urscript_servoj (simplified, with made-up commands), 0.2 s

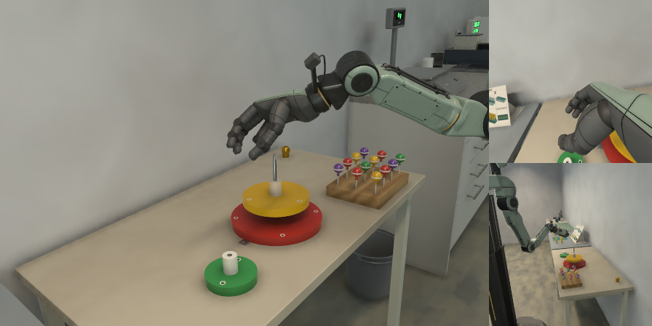R joints -64 16 101 -21 -62 84, 413 604 289, 3 75 -66, 100 -3 1, 48, tips 19 23 149, 31 90 150, 8 90 150, -13 49 79. Torso joints 773. Camera -224 1068 547, 76 -55 -35, -60 -80 -6
servoj([-1.1251, 0.2781, 1.7569, -0.3698, -1.0794, 1.4597])
rq_move(149)
set_thumb([0.019, 0.023, 0.149])
set_index([0.031, 0.090, 0.150])
set_middle([0.008, 0.090, 0.150])
set_ring([-0.013, 0.049, 0.079])
set_torso([0.773])

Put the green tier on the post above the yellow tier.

servoj([-1.1312, 0.2819, 1.7373, -0.3582, -1.0453, 1.4742])
set_index([0.030, 0.089, 0.150])
